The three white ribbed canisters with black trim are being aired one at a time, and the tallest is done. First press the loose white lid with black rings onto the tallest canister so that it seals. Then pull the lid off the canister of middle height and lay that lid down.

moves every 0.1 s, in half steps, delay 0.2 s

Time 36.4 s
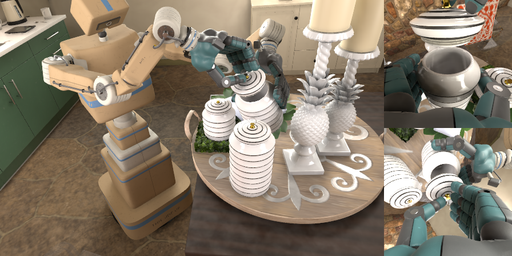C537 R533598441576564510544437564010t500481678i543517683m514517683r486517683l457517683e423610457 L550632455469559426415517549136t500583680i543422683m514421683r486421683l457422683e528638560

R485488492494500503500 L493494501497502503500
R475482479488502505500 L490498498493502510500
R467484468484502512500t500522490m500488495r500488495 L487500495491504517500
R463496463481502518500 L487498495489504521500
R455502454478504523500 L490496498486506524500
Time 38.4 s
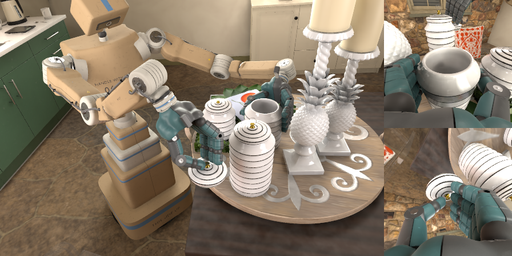C537 R500636385544586475580474555010t500481678i543517683m514517683r486517683l457517682e411620444 L560659464450526417414500551136t500583680i543421683m514421683r486421683l457422683e525651569

R500600476500510497500
R498600480502510496500 L496498504500500500500
R498592486502508496500
R496582493500506497500
R497568500500504497500
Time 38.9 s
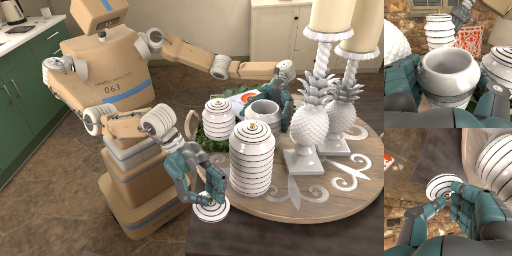C537 R500662377542586473584474548010t500481678i543517683m514517683r486517683l457517682e409632445 L559660464450526417414500552136t500583680i543421683m514421683r486421683l457422683e525652569

R496554504 L496498501
R496536504
R494528505
R496518504
R493514504
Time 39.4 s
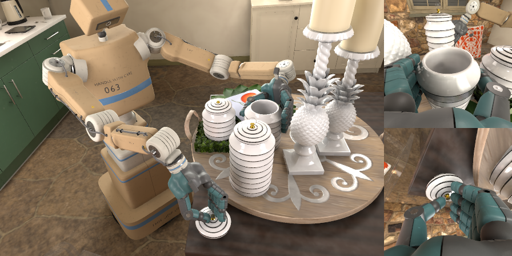C537 R500682376543586472585472545010t500481678i543517683m514517683r486517683l457517682e408640447 L559660464450526417414500552136t500583680i543421683m514421683r486421683l457422683e525652569

R493508504
R493510504
R493512504
Rt500521491
hold
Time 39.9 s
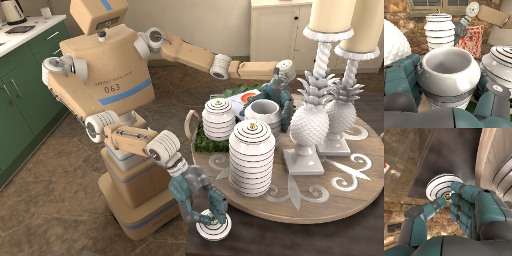C537 R501684376544585471585472545010t500481678i543517682m514517682r486517682l457517682e408642448 L559660465450526417414500552136t500583680i543421683m514421683r486421683l457421683e525652568

hold
R493506504t500511496i500495498m500494497r500494497l500495498 L496500501t500482503i500508501m500508501r500508501l500508501
R493500504t500501500i500501500m500501500r500501500l500501500 L496498501t500499500i500499500m500499500r500499500l500499500
R493498504t500499500 Lt500501500
R493498504t500498500i500501500m500501500r500501500l500501500 L497498503t500501500i500499500m500499500r500499500l500499500
Rt500498500i500502500m500502500r500502500l500501500 Lt500501501i500498500m500498500r500498500l500498500
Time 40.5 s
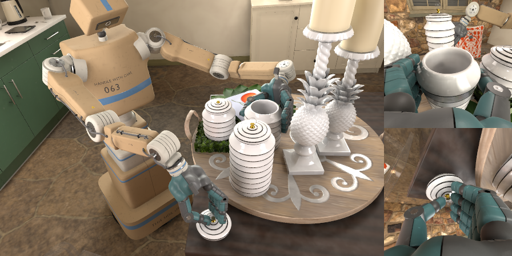C537 R500684376543586472585472545012t500481678i543518683m514518683r486518683l457518683e408641447 L559660465450526417414500552138t500584680i543421683m514421683r486421683l457421683e525652568

Rt500497500i500502500m500502500r500502500l500502500 Lt500501501i500498500m500497500r500497500l500498500
Rt500489501i500509500m500510500r500510500l500509500 Lt500506501i500492500m500491500r500492500l500492500
R493496504t500483501i500511500m500514500r500514500l500511500 L497492503t500509502i500489501m500489501r500489501l500489501
R491490505t500481501m500511500 L502490511
R488480508t500484501m500505500r500505500 L509486524t500505500
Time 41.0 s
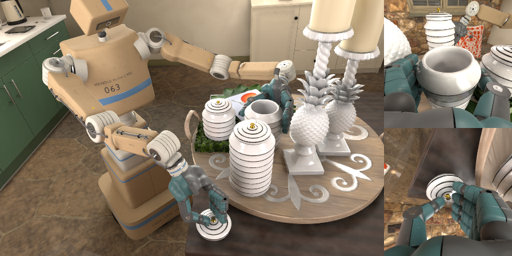C537 R500684376543586472585472545020t500477678i543523683m514523683r486523683l457523683e408642447 L560660465450526417414500552147t500588680i543416683m514416683r486416683l457416683e525652569

R484462509499500499500t500494501 L518480543i500499500m500499500r500499500l500499500
R483444511t500501501i500500501l500500501 L526472555
R481428512t500504501 L533462565
R483416511 L537454572
R484412509 L537450572t500499500
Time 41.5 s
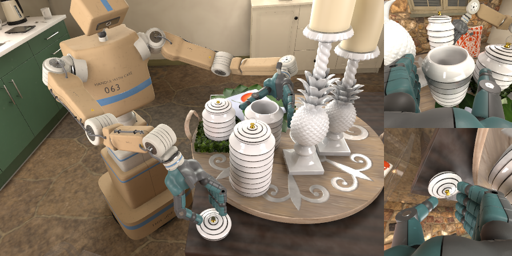C537 R498677377543585471585472545046t500461680i543532683m514532683r486532683l457532683e406644447 L564657473450526417414500552156t500597680i543407684m514407684r486407684l457407684e527649573

R488414508t500501500 L531450566
R491428505 L523456552
R494446503 L514466539
R496470501 L504478519
L495490507
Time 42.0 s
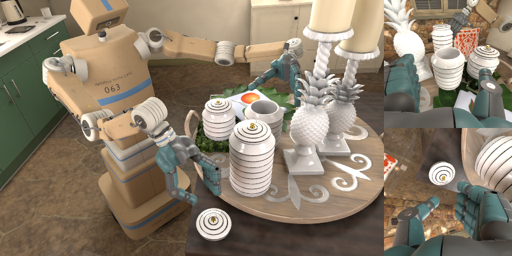C537 R495657379543585471585472545043t500464681i543532683m514532683r486532683l457532683e406636444 L574647489450526417414500551156t500596680i543407684m514407684r486407684l457407684e531637579

hold
hold
hold
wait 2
L494496500
hold
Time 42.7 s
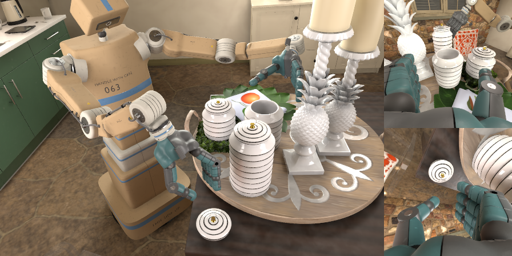C537 R495652379543586472585472545043t500464681i543532683m514532683r486532683l457532683e407634443 L576644493450526417414500552156t500596680i543407684m514407684r486407684l457407684e532635579

hold
hold
hold
hold
hold
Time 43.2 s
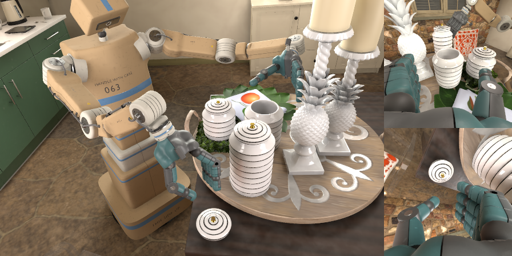C537 R495653379543586472585472545043t500464681i543532683m514532683r486532683l457532683e407634443 L576644492450526417414500552156t500596680i543407684m514407684r486407684l457407684e532635578

hold
hold
hold
hold
hold
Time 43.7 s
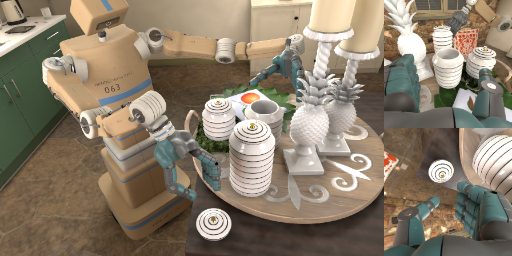C537 R495652379543586472585472545043t500464681i543532683m514532683r486532683l457532683e407634443 L576644492450526417414500552156t500596680i543407684m514407684r486407684l457407684e532635578

done
